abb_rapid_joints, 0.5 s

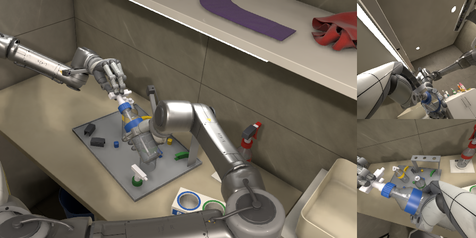R joints 83 53 -75 105 -76 54 -98, 492 38 249, -54 59 -60, 80 14 -58, 12, tips 16 36 131, 25 68 133, 6 59 131, -11 66 130. L joints 57 77 -74 111 24 55 63, 524 151 330, -11 -90 -42, -10 43 -90, 10, tips 17 -38 134, 24 -65 136, 7 -64 135, -11 -47 60. Torso joints 716. Base. Camera 29 -606 976, 55 55 -63, 76 -65 10
T_ROB_R: MoveAbsJ [83.5,53.1,-74.6,105.5,-75.6,53.7,-98.4], vmax, fine, tool0;
T_ROB_R: g_MoveTo 12.0;
T_ROB_R: Set_thumb [16.4,35.5,131.0];
T_ROB_R: Set_index [25.0,68.4,132.8];
T_ROB_R: Set_middle [6.1,58.9,130.7];
T_ROB_R: Set_ring [-11.0,66.1,129.6];
T_ROB_L: MoveAbsJ [56.9,77.5,-74.4,110.5,23.7,54.6,63.0], vmax, fine, tool0;
T_ROB_L: g_MoveTo 9.9;
T_ROB_L: Set_thumb [16.5,-38.0,133.6];
T_ROB_L: Set_index [24.4,-64.5,135.5];
T_ROB_L: Set_middle [6.6,-63.6,135.2];
T_ROB_L: Set_ring [-10.7,-47.0,60.1];
Set_torso [716.3];
Set_base [0.0,0.0,0.0];

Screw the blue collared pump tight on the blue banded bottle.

T_ROB_R: MoveAbsJ [83.5,53.3,-74.5,105.6,-75.4,53.6,-98.2], vmax, fine, tool0;
T_ROB_R: g_MoveTo 3.7;
T_ROB_R: Set_thumb [13.6,43.4,130.1];
T_ROB_R: Set_index [23.8,62.9,133.0];
T_ROB_R: Set_middle [6.1,66.1,133.5];
T_ROB_R: Set_ring [-11.1,65.9,130.0];
T_ROB_L: MoveAbsJ [64.8,65.8,-70.7,89.4,-2.8,86.4,35.9], vmax, fine, tool0;
T_ROB_L: g_MoveTo 0.0;
T_ROB_L: Set_thumb [12.5,-67.8,119.6];
T_ROB_L: Set_index [22.5,-45.9,128.4];
T_ROB_L: Set_middle [5.8,-49.7,128.1];
T_ROB_L: Set_ring [-10.7,-46.4,60.2];
Set_base [-0.1,0.0,0.0];
